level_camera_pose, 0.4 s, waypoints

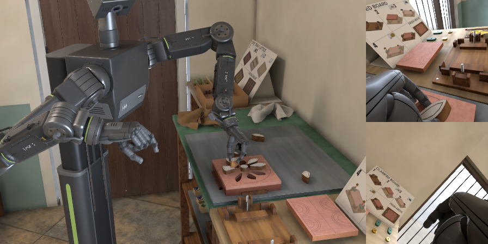R -97 443 907, 57 82 0, 82 -57 -1, 19, tips 12 17 104, 13 62 105, 5 36 62, -8 34 55, -18 33 50. L 159 699 1367, -24 91 -35, -84 0 55, 7, tips 13 -26 104, 14 -54 105, 6 -38 52, -9 -36 47, -18 -35 43. Base. Camera 811, -1 38 93, 100 3 0
R476611477557582500582443499019t500500500i500500500m500500500r500500500l500500500 L540675592476591465416500555007t500500500i500500500m500500500r500500500l500500500 B500500500

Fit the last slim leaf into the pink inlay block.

L541679586487594468408501540000t502490497i501510497
